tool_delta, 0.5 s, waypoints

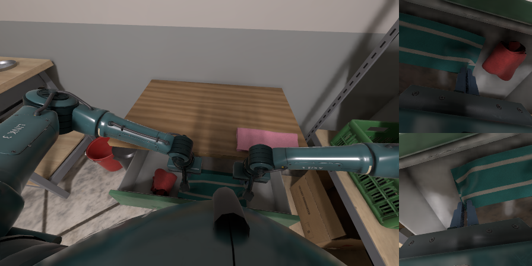R 171 547 254, 3 99 15, -99 1 14, 8. L -46 542 283, 3 99 15, -99 1 14, 2. Base. Camera 1294, 0 73 68, 100 0 0

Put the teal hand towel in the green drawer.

R496500504500500500492 L496500504500499500498 B500500500
